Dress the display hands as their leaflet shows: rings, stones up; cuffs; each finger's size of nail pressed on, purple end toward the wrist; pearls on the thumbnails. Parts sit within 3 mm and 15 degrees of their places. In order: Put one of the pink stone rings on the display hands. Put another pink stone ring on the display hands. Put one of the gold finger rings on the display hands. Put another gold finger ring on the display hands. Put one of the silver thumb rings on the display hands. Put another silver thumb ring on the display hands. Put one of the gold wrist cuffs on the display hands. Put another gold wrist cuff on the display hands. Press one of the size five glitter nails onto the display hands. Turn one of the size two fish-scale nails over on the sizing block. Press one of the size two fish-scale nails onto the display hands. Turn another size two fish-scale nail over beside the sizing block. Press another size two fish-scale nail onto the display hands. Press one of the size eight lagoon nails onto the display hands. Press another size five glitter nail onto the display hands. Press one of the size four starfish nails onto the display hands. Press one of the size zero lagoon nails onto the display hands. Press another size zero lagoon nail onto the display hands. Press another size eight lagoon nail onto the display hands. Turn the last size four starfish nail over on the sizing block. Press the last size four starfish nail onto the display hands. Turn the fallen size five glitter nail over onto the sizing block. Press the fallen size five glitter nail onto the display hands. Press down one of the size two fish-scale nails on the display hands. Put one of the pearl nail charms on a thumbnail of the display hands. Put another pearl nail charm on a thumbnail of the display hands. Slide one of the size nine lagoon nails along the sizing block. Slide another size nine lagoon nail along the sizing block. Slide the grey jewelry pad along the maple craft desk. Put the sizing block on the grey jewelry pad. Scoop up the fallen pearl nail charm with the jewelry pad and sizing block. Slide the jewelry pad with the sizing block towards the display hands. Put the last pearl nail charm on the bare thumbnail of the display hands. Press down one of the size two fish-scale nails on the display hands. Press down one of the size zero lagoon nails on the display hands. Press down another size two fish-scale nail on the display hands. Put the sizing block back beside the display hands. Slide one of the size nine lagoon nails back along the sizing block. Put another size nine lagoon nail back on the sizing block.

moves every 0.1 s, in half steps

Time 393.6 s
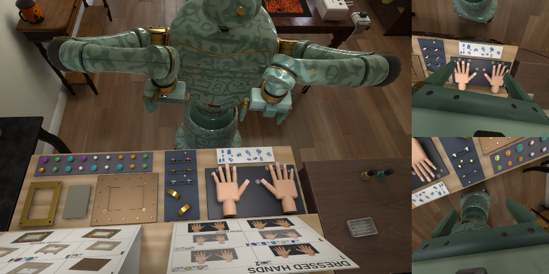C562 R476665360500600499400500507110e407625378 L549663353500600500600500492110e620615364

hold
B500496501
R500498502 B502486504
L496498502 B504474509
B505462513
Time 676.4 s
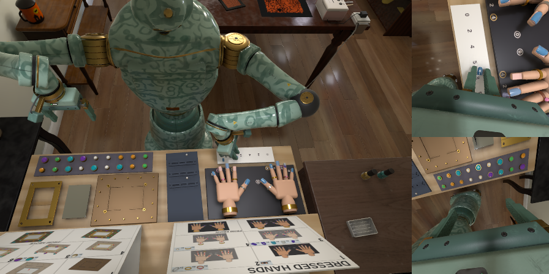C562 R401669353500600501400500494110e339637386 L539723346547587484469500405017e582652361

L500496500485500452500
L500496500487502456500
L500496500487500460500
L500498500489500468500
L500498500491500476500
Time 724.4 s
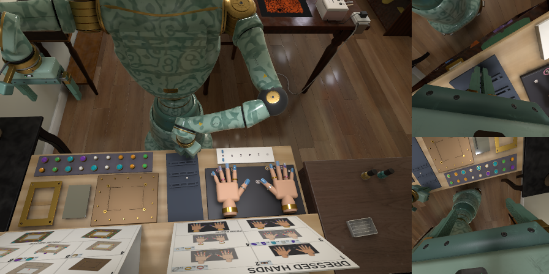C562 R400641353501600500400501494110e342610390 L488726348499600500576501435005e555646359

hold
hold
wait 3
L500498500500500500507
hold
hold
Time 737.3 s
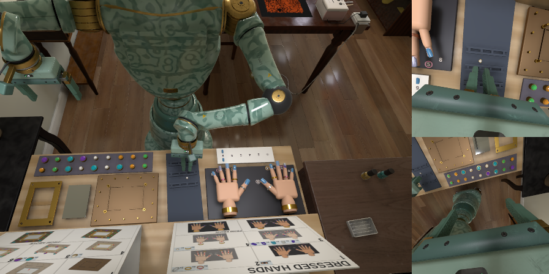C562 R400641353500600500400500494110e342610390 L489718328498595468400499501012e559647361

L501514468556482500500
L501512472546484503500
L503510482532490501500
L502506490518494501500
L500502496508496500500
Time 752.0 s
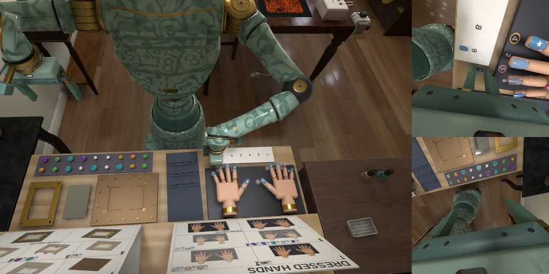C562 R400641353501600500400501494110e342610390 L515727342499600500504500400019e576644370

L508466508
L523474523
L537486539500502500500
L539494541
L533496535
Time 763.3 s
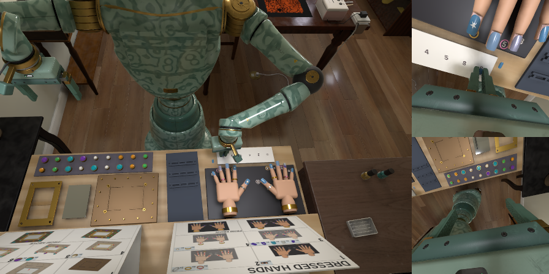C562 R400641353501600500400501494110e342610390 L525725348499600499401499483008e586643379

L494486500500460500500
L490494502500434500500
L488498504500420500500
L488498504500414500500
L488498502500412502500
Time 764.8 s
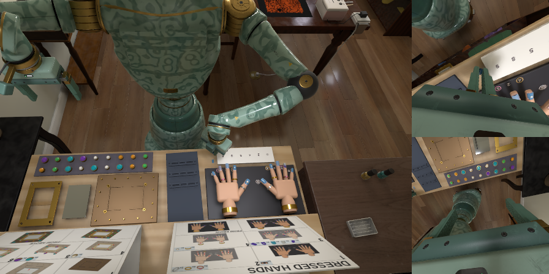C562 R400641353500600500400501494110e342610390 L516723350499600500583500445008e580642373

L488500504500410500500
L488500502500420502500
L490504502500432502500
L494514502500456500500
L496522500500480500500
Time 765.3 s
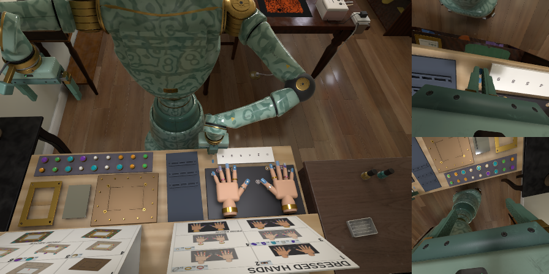C562 R400641353500600500400501494110e342610390 L513726351499600500600501502008e578644371

L498520500500492500500
L500514502
L500508502
L500502500500500500505
hold
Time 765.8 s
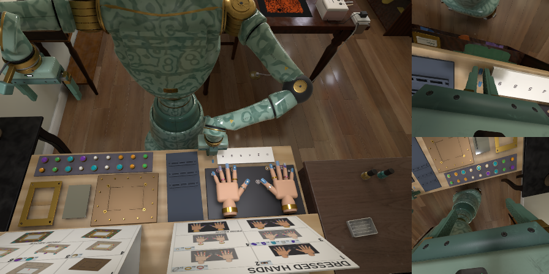C562 R400641353501600500400501494110e342610390 L513728351499600500600501504012e577646371

hold
hold
L500498500
L500490500
L500482500
L500478502
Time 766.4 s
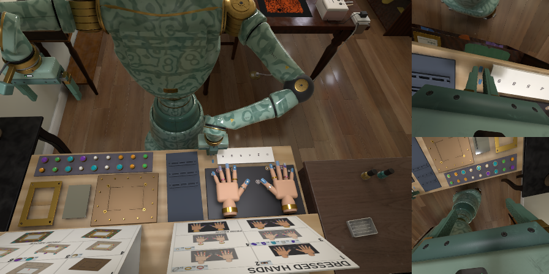C562 R400641353501600500400501494110e342610390 L513726351499600500600501504013e578645371

L500480502
hold
L500496500
hold
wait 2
L490492496
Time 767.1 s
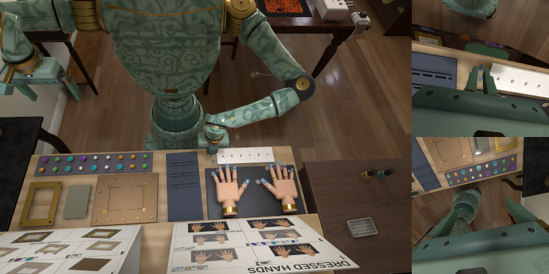C562 R400641353501600500400501494110e342610390 L513724351499600500600501504013e578643371

L478484493500504500514
L462484487498526500500
L451486481500552500500
L449492479500570500500
L451498479500582500500
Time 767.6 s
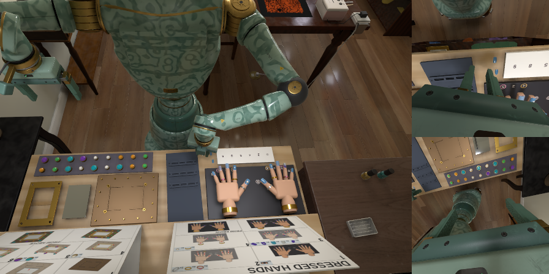C562 R400641353500600500400500494110e342610390 L503721347499600500595501470027e569642365

L451500479500586500500
L451500481500586500500
L451500481498586500500
L453500481498584502500
L460500483500574502500
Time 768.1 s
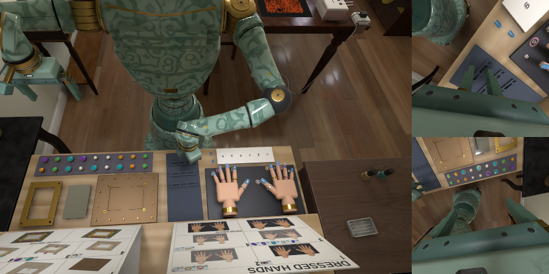C562 R400641353500600500400500494110e342610390 L489721341499600500543501410027e557646360

L468500487500560500500
L478500493498542500500
L486500494498524500500
L494500498500510500500
hold
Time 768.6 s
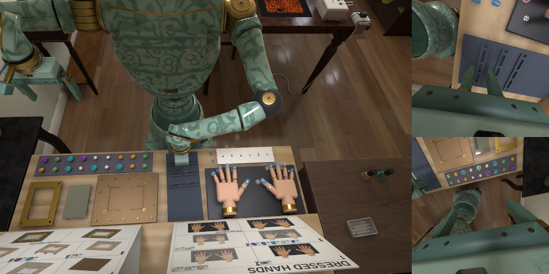C562 R400641353500600500400501494110e342610390 L484721339499600500510501400027e551647358

hold
L500498500498500500500
hold
hold
hold
L500506500
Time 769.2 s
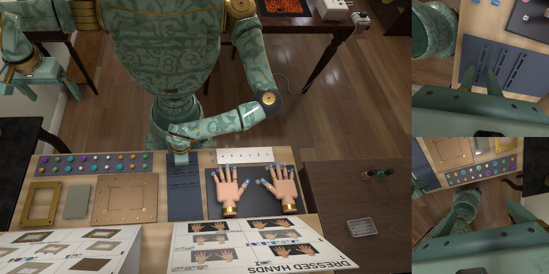C562 R400641353501600500400501494110e342610390 L484721339499600500510500400027e551647358

L500512500
L500516502
L500518502
L500516502
L500510502
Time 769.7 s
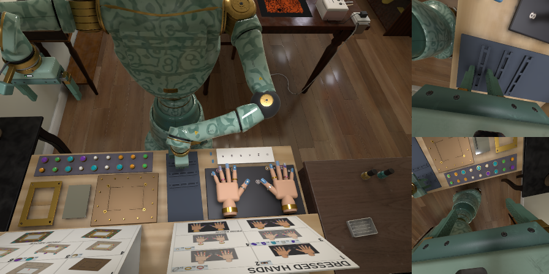C562 R400641353501600500400501494110e342610390 L484726339499600500510500400027e551650359

L500504500
hold
hold
L500500502500500500488
hold
hold
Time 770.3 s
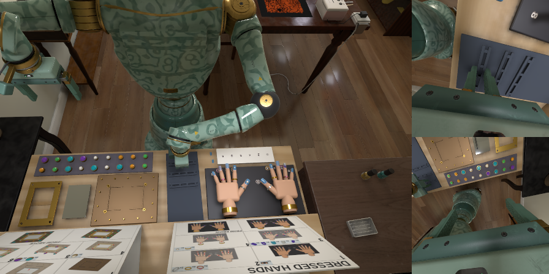C562 R400641353501600500400501494110e342610390 L484726339499600500510500400017e551650359

L500498500
L500498502
L500498510500500500496
L499498520
L499498530500502500500
L497498536
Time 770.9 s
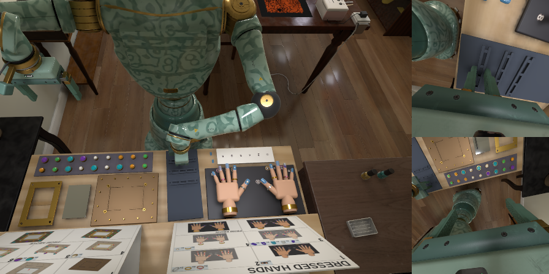C562 R400641353501600500400501494110e342610390 L484726342499600500509500400018e551650359

L497498538
L497500538
L499500538
L499500538502502500500
L497500538
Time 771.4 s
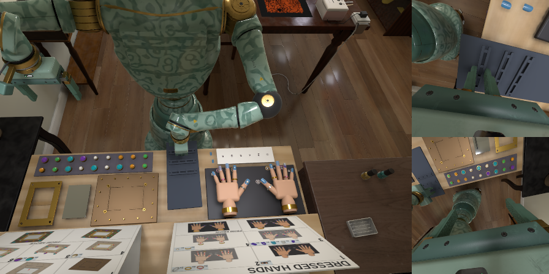C562 R400641353501600500400501494110e342610390 L483726353499600500509500400018e552651360

L497500538500502500500
L497500538
L497500538
L499500532
L499500522
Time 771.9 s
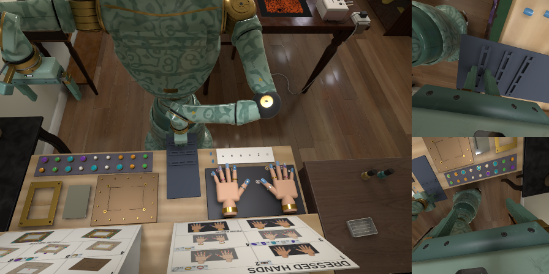C562 R400641353501600500400501494110e342610390 L482726362499600499508499400018e552651360

hold
hold
hold
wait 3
L500500502502502500510
L500500502502502500508
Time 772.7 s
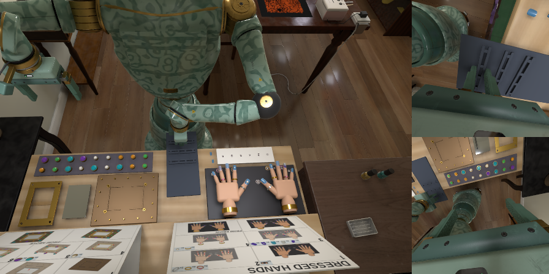C562 R400641353501600500400501494110e342610390 L482726363499600500507500400027e552652360

L500500502500500500500
hold
L500496502
L500486500
L500476500
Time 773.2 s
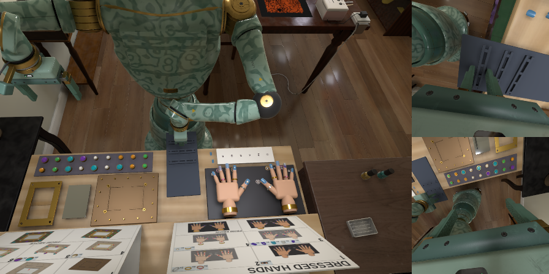C562 R400641353501600500400501494110e342610390 L482724363499600500507500400026e552651360

L500474500
L500478500
L500488500
hold
hold
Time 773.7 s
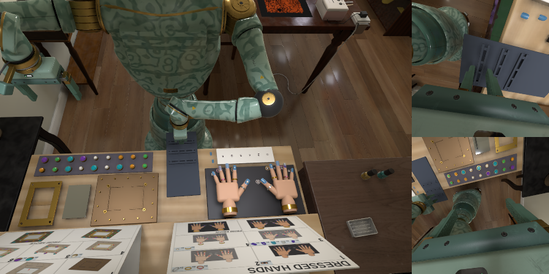C562 R400641353501600500400501494110e342610390 L482721363499600500507500400026e552648359

L514496500500500500540
L530494499500500500540
L556494496500500500540
L580492496500500500540
L596490495500500500540
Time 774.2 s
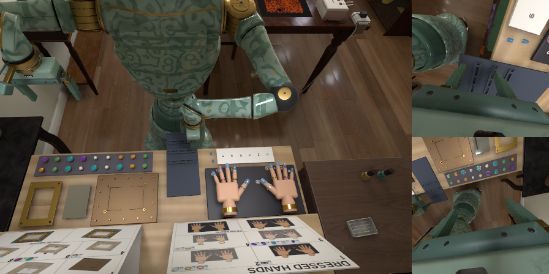C562 R400641353501600500400501494110e342610390 L496719362499600500507500400066e564645363

L604490491500500500512
L606496483
L605502475500502500500
L603504471
L601506469
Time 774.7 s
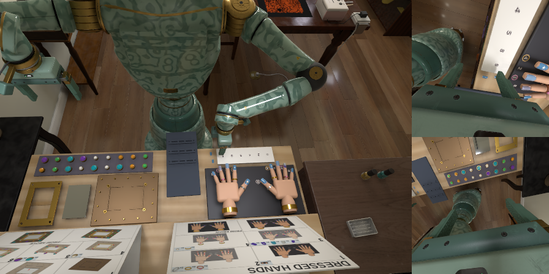C562 R400641353501600500400501494110e342610390 L525719356498600499506499400076e588641380

L599508469500502498500
L597508469
L583506474
L565504480
L544502487
